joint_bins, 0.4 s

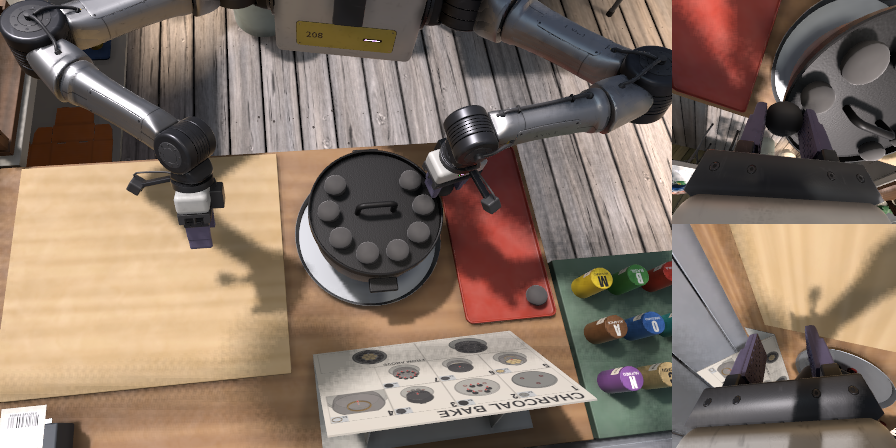R joints 101 54 -97 118 -110 71 -32, 546 -228 198, 52 9 -85, -84 -14 -53, 50. L joints 110 53 -101 127 102 -87 98, 403 212 197, 0 1 -100, 42 -91 -1, 41. Torso joints 424. Base. Camera 859 -19 1075, -37 3 -93, -7 100 6

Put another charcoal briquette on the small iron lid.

128 128 128 128 128 128 128 135 126 82 137 138 133 140 198 84 128 128 128 128
